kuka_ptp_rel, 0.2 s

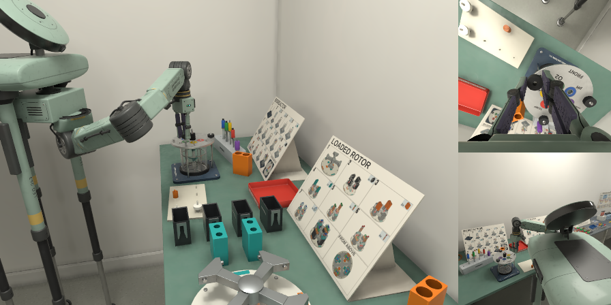R joints 33 108 -66 114 -63 104 -140, 572 189 211, 0 0 -100, -75 66 0, 27. Torso joints 617. Base. Camera 985 -1035 624, -18 91 -36, 98 18 -3

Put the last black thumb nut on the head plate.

PTP_REL {A1 -2.16, A2 -0.77, A3 0.11, A4 -0.62, A5 -0.62, A6 0.64, A7 -9.24}
GRIP(17.5)
